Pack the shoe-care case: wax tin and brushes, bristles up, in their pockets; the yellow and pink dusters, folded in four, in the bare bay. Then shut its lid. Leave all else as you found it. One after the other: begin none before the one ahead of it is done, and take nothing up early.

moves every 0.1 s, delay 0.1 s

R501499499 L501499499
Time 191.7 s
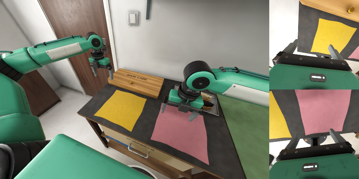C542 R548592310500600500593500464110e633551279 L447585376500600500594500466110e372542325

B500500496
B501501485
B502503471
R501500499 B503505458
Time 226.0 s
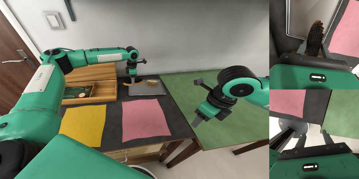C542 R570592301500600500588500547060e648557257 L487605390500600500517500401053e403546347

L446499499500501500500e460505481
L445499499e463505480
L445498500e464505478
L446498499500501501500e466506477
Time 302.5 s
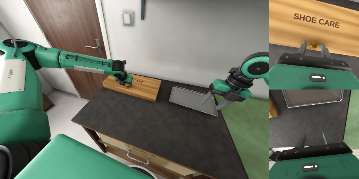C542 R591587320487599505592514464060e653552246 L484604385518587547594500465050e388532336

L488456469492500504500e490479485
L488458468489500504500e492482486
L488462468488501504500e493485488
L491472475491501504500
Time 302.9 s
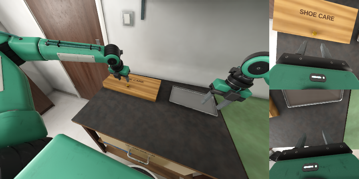C542 R591587320487599505592514464060e653552246 L479586371513593534593500464050e383524329

L495482485494500503500
L498492493
hold
hold
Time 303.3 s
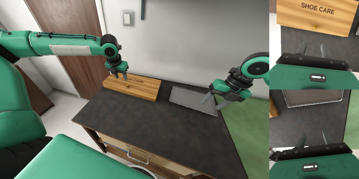C542 R591587320487599505592514464060e653552246 L478581368511595529593500464050e383522328

hold
hold
hold
hold
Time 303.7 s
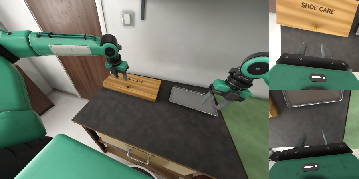C542 R591587320487599505592514464060e653552246 L478581368511595529593500464050e383522328

hold
hold
hold
hold
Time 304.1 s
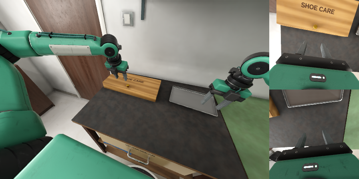C542 R591587320487599505592514464060e653552246 L478581368511595529593500464050e383522328

done
